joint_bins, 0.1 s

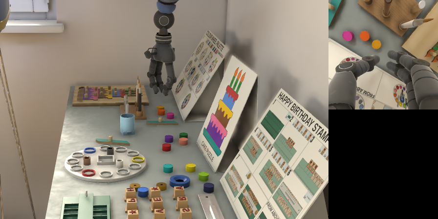R joints 82 10 -107 89 -72 -8 53, 717 90 79, 0 0 -100, -42 91 0, 16, tips 0 -20 177, 15 19 178, -15 18 178. Torso joints 823. Camera 292 -1867 648, 21 93 -31, 98 -21 2

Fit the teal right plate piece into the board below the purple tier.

128 138 126 135 130 126 125 26 128 128 128 128 128 128 128 128 128 128
